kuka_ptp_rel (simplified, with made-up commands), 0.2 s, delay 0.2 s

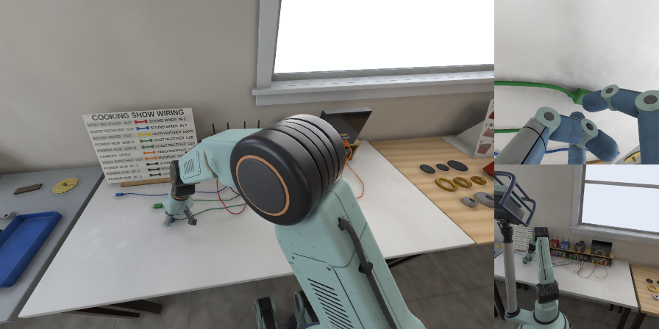R joints -38 29 95 21 36 -73, 389 424 21, -2 39 -92, -6 92 39, 22, tips 0 28 100, 13 8 133, -13 8 133. Torso joints 164. Base. Head -8 45. Camera 61 199 596, 70 -10 -71, -14 -99 0

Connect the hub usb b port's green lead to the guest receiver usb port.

PTP_REL {A1 0.39, A2 0.10, A3 0.52, A4 0.54, A5 -0.45, A6 -0.93}
GRIP(21.6)
SET_thumb({thumb_x 0.0, thumb_y -0.1, thumb_z -2.2})
